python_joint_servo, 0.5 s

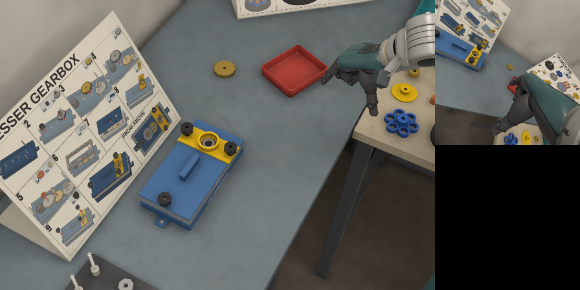R joints 41 58 -19 138 58 -105 50, 428 -210 214, 0 0 -100, 100 0 0, 72, tips 15 -12 123, 15 105 124, 6 43 74, -10 40 66, -21 39 60. Torso joints 699. Base. Camera 93 517 1043, 42 -44 -79, -73 -69 0
arm.servo_j([0.724, 1.007, -0.327, 2.402, 1.021, -1.835, 0.874])
arm.gripper.move(0.072)
arm.move_thumb(0.015, -0.012, 0.123)
arm.move_index(0.015, 0.105, 0.124)
arm.move_middle(0.006, 0.043, 0.074)
arm.move_ring(-0.010, 0.040, 0.066)
arm.move_little(-0.021, 0.039, 0.060)
torso.move(0.699)
base.move(0.000, 0.000, 0.000)

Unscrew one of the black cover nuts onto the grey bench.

arm.servo_j([0.724, 1.010, -0.323, 2.408, 1.025, -1.838, 0.877])
arm.move_index(0.015, 0.106, 0.124)
arm.move_middle(0.006, 0.043, 0.075)
base.move(0.037, 0.004, 0.218)
